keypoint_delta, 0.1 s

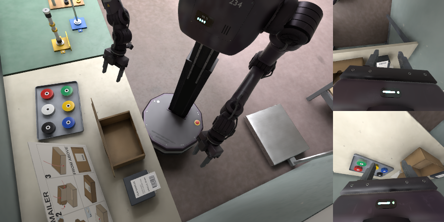R -143 884 596, -25 88 -39, 84 0 -54, 75. L 272 869 194, -22 88 -41, 38 -31 -87, 56. Base. Camera 1819, 13 90 42, 99 -15 0

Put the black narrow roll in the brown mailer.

R500500500 L500500500500500501500501500 B530493500
